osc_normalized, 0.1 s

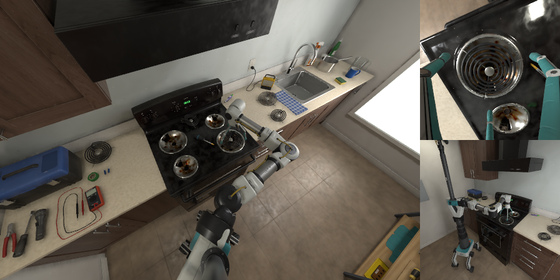R 204 -701 78, -1 1 -100, 99 16 -1, 175, tips 0 -107 193, 93 54 194, -92 53 193. Base. Head -60 56. Camera 35 -73 960, 28 -48 -83, -87 -50 0

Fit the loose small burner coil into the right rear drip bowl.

[0.002, 0.008, 0.005, -0.005, 0.002, 0.000, -1.00, 0.000, 0.000, 0.000, 0.000, 0.000, 0.000, 0.000, 0.000, 0.000, -0.036, -0.056, 0.000, 0.000, 0.000]
